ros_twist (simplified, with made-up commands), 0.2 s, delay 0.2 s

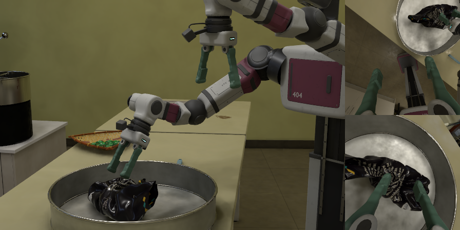R 627 -302 121, 55 -2 -83, -4 -100 0, 55. L 527 -14 402, 0 0 -100, 0 -100 0, 100. Camera 1375 761 567, -65 -73 -21, -74 67 -1

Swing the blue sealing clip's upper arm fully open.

right_twist: {linear: {x: -0.119, y: -0.079, z: 0.093}, angular: {x: 0.23, y: 0.13, z: -0.60}}
right_gripper: {position: 0.045}
left_twist: {linear: {x: 0.000, y: 0.000, z: 0.000}, angular: {x: 0.00, y: 0.00, z: 0.00}}
left_gripper: {position: 0.100}
